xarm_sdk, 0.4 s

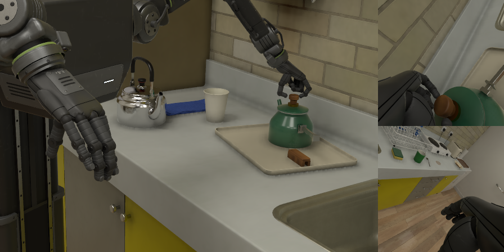R 446 -387 337, 0 0 -100, 100 0 0, 81, tips 13 -10 103, 18 89 104, 3 90 105, -11 90 102, -24 88 86. L 262 742 139, 0 -1 -100, -80 -60 0, 22, tips 13 -15 91, 14 -63 91, 6 -36 60, -8 -34 52, -18 -33 47. Base. Camera 946 -929 626, -50 80 -31, 84 54 4
right.set_servo_cartesian([445.8, -386.7, 336.8, -179.9, 0.0, 89.9])
right.set_gripper_position(850)
right.move_thumb(12.5, -10.4, 103.3)
right.move_index(17.7, 89.0, 104.3)
right.move_middle(3.3, 89.6, 105.3)
right.move_ring(-10.5, 89.9, 102.2)
right.move_little(-23.7, 87.8, 85.8)
left.set_servo_cartesian([261.6, 742.2, 139.3, -180.0, -0.4, -53.3])
left.set_gripper_position(228)
left.move_thumb(13.3, -15.4, 90.7)
left.move_index(14.2, -62.8, 91.4)
left.move_middle(5.7, -36.4, 59.8)
left.move_ring(-8.0, -34.1, 52.4)
left.move_little(-17.8, -33.1, 47.3)
base.move(0.0, 0.0, 0.0)

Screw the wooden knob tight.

right.set_servo_cartesian([446.1, -386.6, 336.7, -179.9, -0.1, 89.9])
left.set_servo_cartesian([260.5, 739.2, 140.9, -180.2, 0.0, -5.2])
left.set_gripper_position(222)
left.move_thumb(13.3, -16.4, 90.7)
left.move_index(14.1, -62.9, 91.5)
left.move_middle(5.7, -36.5, 61.9)
left.move_ring(-8.0, -34.1, 54.8)
left.move_little(-18.1, -33.3, 49.3)
